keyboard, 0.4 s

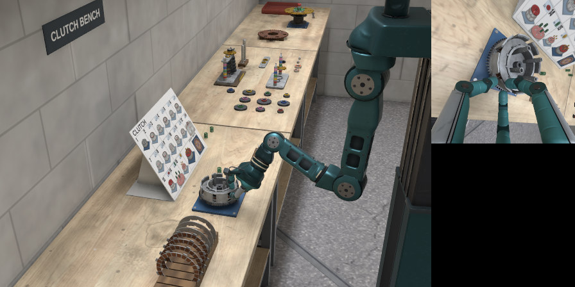R 50 971 1473, -43 79 43, 33 -30 89, 19, tips 0 -20 153, 12 7 150, -17 10 153. Base. Camera 1905, -1 47 88, 100 2 0

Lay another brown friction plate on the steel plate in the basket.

> d1 f3 s1 z3 index 1 1 0
